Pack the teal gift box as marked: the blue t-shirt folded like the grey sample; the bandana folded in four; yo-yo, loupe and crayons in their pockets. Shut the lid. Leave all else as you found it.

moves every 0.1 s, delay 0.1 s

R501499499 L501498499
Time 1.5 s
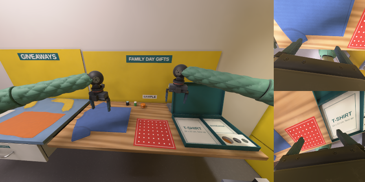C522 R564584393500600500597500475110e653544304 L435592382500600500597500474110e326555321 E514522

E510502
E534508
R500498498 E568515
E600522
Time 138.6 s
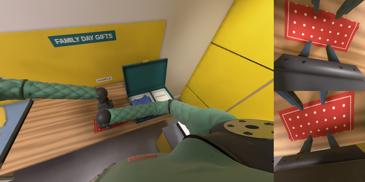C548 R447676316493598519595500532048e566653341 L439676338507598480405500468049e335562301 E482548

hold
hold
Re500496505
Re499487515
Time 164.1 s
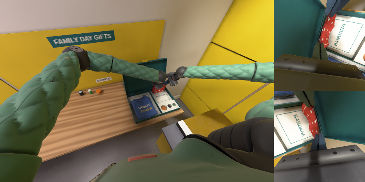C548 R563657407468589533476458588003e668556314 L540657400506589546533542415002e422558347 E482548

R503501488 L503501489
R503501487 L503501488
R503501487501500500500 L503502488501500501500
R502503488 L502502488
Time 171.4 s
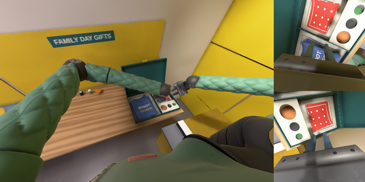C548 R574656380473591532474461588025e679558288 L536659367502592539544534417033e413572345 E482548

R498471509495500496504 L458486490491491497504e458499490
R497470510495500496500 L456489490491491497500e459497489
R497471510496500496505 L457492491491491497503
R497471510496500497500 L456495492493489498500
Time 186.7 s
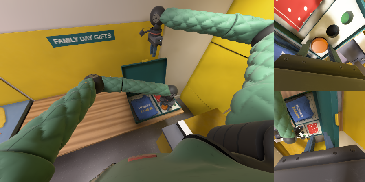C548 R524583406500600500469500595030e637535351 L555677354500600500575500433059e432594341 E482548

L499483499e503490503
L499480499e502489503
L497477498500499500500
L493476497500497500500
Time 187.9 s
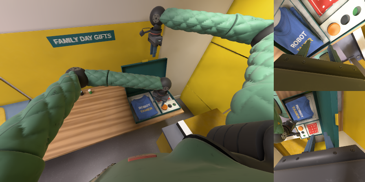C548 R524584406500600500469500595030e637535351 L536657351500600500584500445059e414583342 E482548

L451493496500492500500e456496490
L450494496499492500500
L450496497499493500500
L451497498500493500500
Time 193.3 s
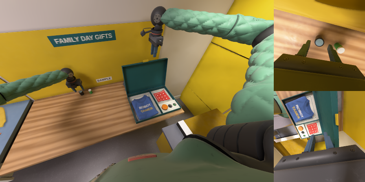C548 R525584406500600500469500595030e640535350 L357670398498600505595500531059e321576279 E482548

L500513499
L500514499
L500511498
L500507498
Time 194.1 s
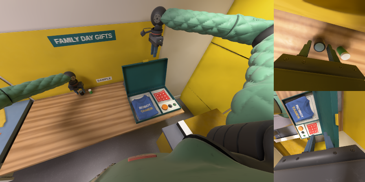C548 R525584406500600500469500595030e640535350 L357678398498600505595500531053e322579280 E482548

hold
hold
L500499499501500500493
hold
L500499499500500500493
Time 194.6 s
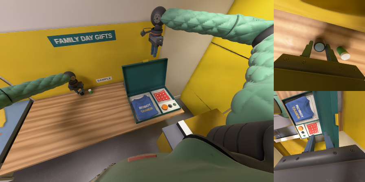C548 R525584406500600500469500595030e640535350 L357678398498600505595500531043e322579280 E482548

L500498499
L500498499500500500493
hold
hold
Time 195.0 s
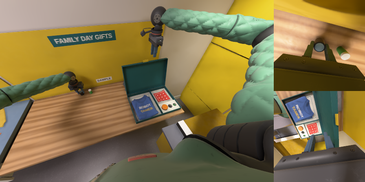C548 R525584406500600500469500595030e640535350 L357678398498600505595500531035e322579280 E482548

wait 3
L500493499
L500488498
L500482498
L501479497
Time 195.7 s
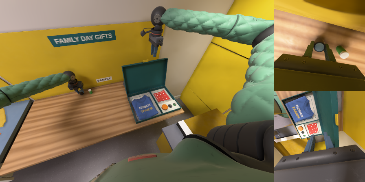C548 R525584406500600500469500595030e640535350 L357676398498600505595500531035e322578280 E482548

L504477494e500492503
L508478491e499490501
L513477488
L517478484
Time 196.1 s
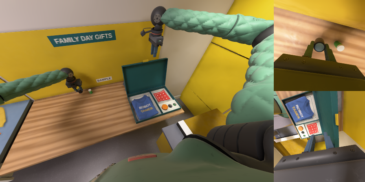C548 R526584406500600500469500595030e640535350 L359667396498600505595500531035e320573278 E482548

L521481482
L523485483
L523490484500501500500
R500499499 L525493484500503500500
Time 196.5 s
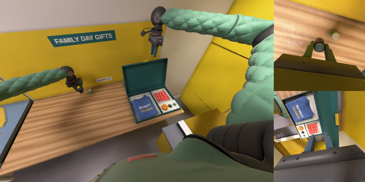C548 R525584406500600500469500595030e640535350 L367660389498600505595500531035e317571274 E482548

L529494484499504499500e504499508
L532494485499504499500
L535494485500505500500
L536495484500506500500
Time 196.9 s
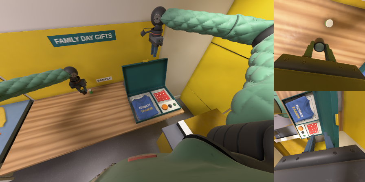C548 R526584406500600500469500595030e640535350 L379657383499600505596500526035e317569274 E482548

L539496485500506500500
L542496485500506500500
L543496485500506500500e511502519
L544497485500507499500e513502521
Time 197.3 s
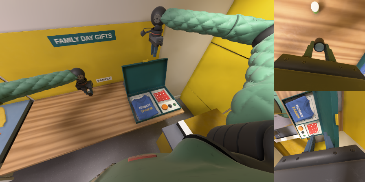C548 R525584406500600500469500595030e639535350 L396656377498600505598501518035e319570278 E482548

L545497486500507499500e514504522
L545497486500506500500e515505523
L546497485500507500500e517507524
L544497486500507500500e517505524
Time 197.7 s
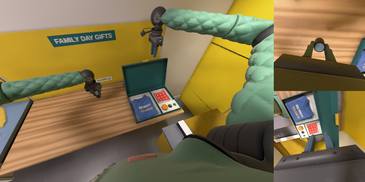C548 R525584406500600500469500595030e639535350 L415655371499600505600500508035e324570286 E482548

L545498486500507499500
L543498487500507499500
L544498487500507500500
L544499486500508500500e524507527
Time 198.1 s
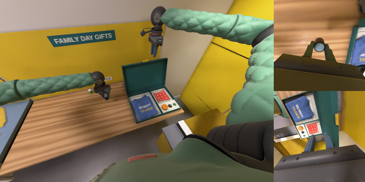C548 R525584406500600500469500595030e639535350 L434654366500600505600500498035e331572295 E482548

L545499486500508500500e526505528
L545499486500508500500e526506527
L548499485500509500500e530507529
L549499485500509499500e533508529
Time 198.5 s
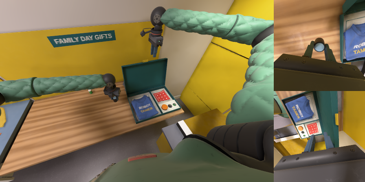C548 R525584406500600500469500595030e639535350 L453655360500600505599500486035e341574306 E482548

L549498486500509499500
L548499486500510500500
L548498488500510500500
L547498489500509500500e538506526
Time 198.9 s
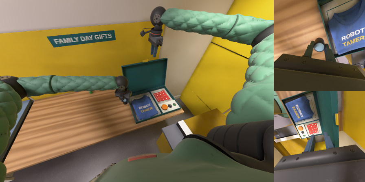C548 R525584406500600500469500595030e638535350 L474655354501600505596500472035e354577318 E482548

L548498491500509499500e542504526
L547499493500509499500
L545498495500509500500
L543498497500509500500
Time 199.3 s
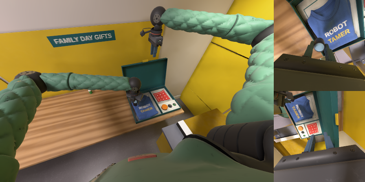C548 R525584406500600500469500595030e638535350 L495655351502600504591500459035e371579328 E482548

L544499499500510499500
L545500501500510499500e544504517
L547500502501510500500
L550499503501511500500
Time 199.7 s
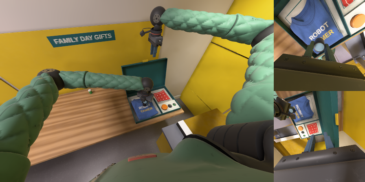C548 R524584406500600500469500595030e638535351 L513655351503600504585500447035e388580336 E482548

L550501504500511499500
L551501505500511499500e551506511
L548502506501510500500e549503509
L546501506501510500500e549503507
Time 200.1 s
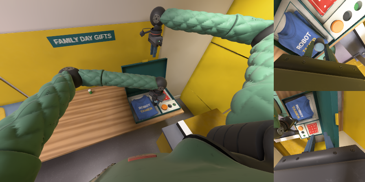C548 R524584406500600500469500595030e637535351 L535656353503600503575499434035e409582342 E482548

L544502505501510499500e545506504
L541503505501510499500e542507502
L535503505501509500500e539505501
L529503505500508500500e534505500
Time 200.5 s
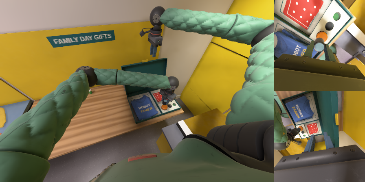C548 R524584406500600500469500595030e637535351 L554658355504600503564500423035e428582344 E482548

L524504504500507499500e528506499
L518505502500506499500
L511507501
L507511501
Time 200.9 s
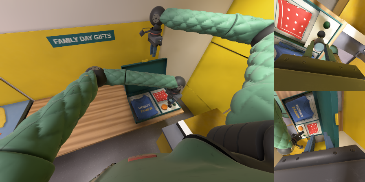C548 R524584406500600500469500595030e636535351 L565660358504600502556500417035e438583344 E482548

L505514501
L504515500
L503514500
L502510500
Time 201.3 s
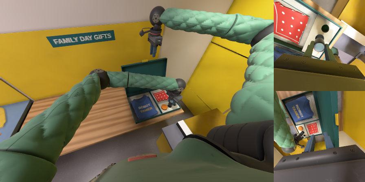C548 R524584406500600500469500595030e636535351 L568666358504600502555499417035e442587343 E482548

L500504499
hold
L499498499
hold
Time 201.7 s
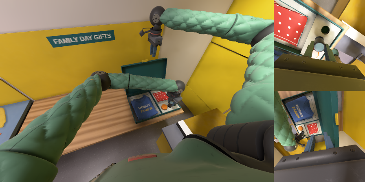C548 R524584406500600500469500595030e636535351 L568670359505600502555500417035e443589342 E482548

hold
L500500499
L499502498
L499503498
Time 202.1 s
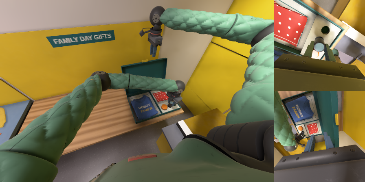C548 R524584406500600500469500595030e636535351 L569670359505600502555499417035e443589342 E482548

L499504499
L499505499
L499505499
L499504498
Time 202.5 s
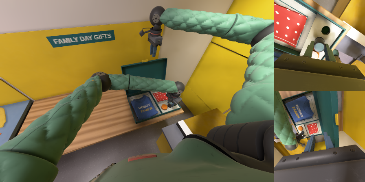C548 R524584406500600500469500595030e636535351 L568672359505600502555499417035e443590342 E482548

L500505498
L500505499
L499504499
L499503499e506502499
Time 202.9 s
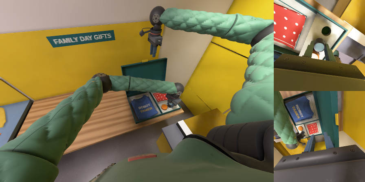C548 R524584406500600500469500595030e636535351 L568675359505600502555499417035e443592341 E482548

L499503499
L500501499
L500501498
hold
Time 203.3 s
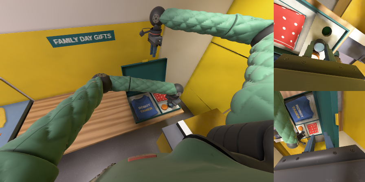C548 R524584406500600500469500595030e636535351 L568677359505600502555499417035e444592341 E482548

hold
hold
L499498499500500500510
hold
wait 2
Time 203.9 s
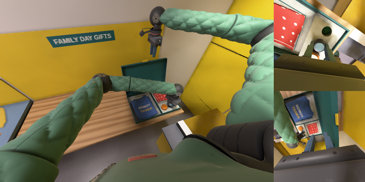C548 R524584406500600500469500595030e636535351 L568677359504600502555500417044e444592341 E482548

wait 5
L499499498
hold
hold
hold
L499493499
L499487499
L500482499
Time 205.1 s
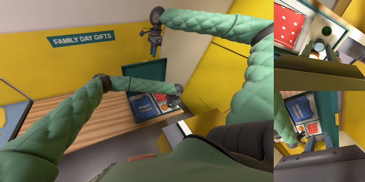C548 R524584406500600500469500595030e636535351 L568677358504600502555500417045e444592341 E482548

L499479498
L496476498500499500500
L493474497500498500500
L489475496500497500500e491489503
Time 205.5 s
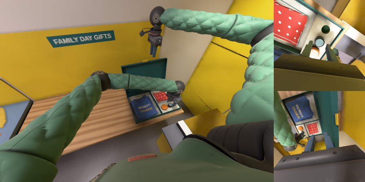C548 R524584406500600500469500595030e636535351 L568669358504600503556500417045e442588342 E482548

L485479495500496500500e489490503
L481485495501494500500
L478490495501493500500
L474492494501493500500
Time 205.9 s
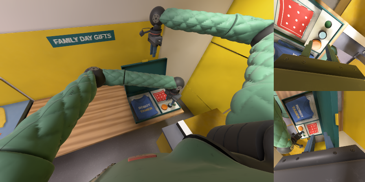C548 R524584406500600500469500595030e636535351 L562660357504600504561500421045e435583344 E482548

L469492493501492499503
L464493492501491499500
L461494492501491499504e464500496
L458494492501491499500e461497495
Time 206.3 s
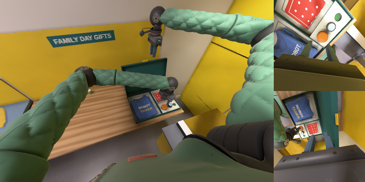C548 R524584406500600500469500595030e637535351 L549657355505600506570500428048e422583343 E482548

L456494492500491499500e460499493
L455495493500490500500e457501491
L454496493501490500500e457499490
L453497493501491499500
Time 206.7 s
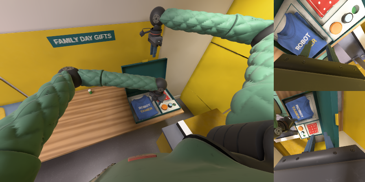C548 R524584406500600500469500595030e637535351 L531655352506600507579500439049e404581341 E482548

L454497494501491499503
L455498495501490499500
L458498496501490500500
L459499498501491500500e465498484
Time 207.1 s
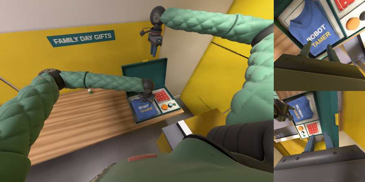C548 R524583406500600500469500595030e638535351 L512654350506599510587500451052e385581334 E482548

L459499500501491500500e465496483
L459499502501491500500
L459499504501490500500
L458498507501490500500
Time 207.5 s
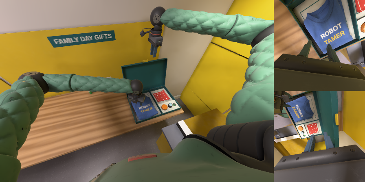C548 R525584406500600500469500595030e638535351 L495655351505599513593500463052e369580327 E482548

L457498509501490500500
L456499511502491500500e468496478
L456499512502491500500e470495478
L457499512501490500500e474496479
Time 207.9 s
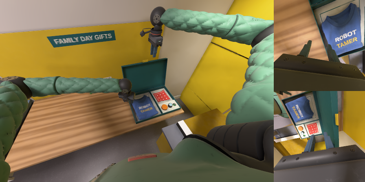C548 R525584406500600500469500595030e638535351 L476655355503599515597500477052e354578317 E482548

L457499514501490500500e474497478
L457499514502491500500e475496478
L455498515502491500500
L455498515501491500500
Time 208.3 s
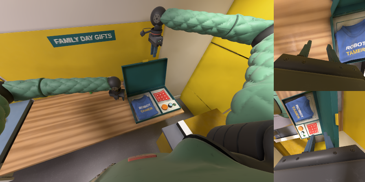C548 R525584406500600500469500595030e639535351 L459655361501598517600500491052e342576307 E482548

L456499515501491500500
L454499515502492500500
L453499516502492500500e482496479
L452500517502492500500e485496481
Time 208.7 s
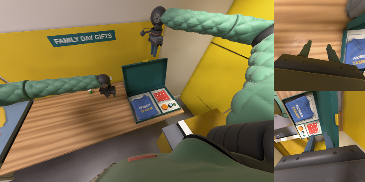C548 R525584406500600500469500595030e639535350 L439655368499598519600500504052e332575296 E482548

L449501519501492501500e485497481
L449502519501493501500e488500483
L448502521502493500500e489499484
L450502520502493500500e492498488
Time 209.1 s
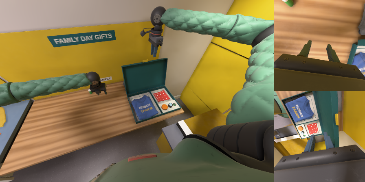C548 R525584406500600500469500595030e639535351 L418656377496598520599501515052e325573287 E482548

L451503521502493501500
L456504520501493501500
L459504519501494500500
L466504518502495500500
